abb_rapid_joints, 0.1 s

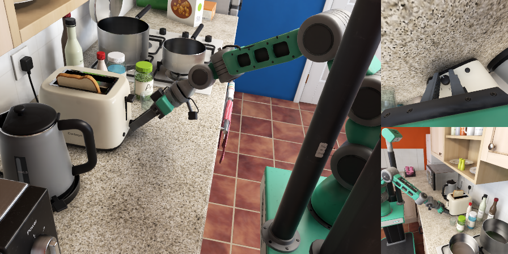R joints -55 14 31 86 -33 11 -11, 245 593 34, -17 71 -69, -97 0 23, 23. Torso joints 513. Camera -588 345 661, 81 7 -58, 16 -98 10
MoveAbsJ [-55.5,14.2,31.3,86.5,-33.3,10.8,-11.5], vmax, fine, tool0;
g_MoveTo 23.0;
Set_torso [512.8];

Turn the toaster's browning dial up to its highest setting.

MoveAbsJ [-50.6,21.3,29.5,80.8,-44.5,14.1,-4.0], vmax, fine, tool0;
g_MoveTo 17.1;
